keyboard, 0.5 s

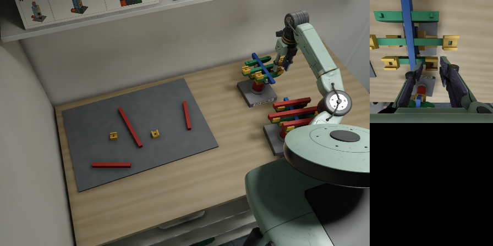R 437 1032 1049, 0 100 0, 94 0 34, 39. Base. Camera 1250, 1 81 58, 100 -1 0

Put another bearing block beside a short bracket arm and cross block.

> a53 r19 s22 z5
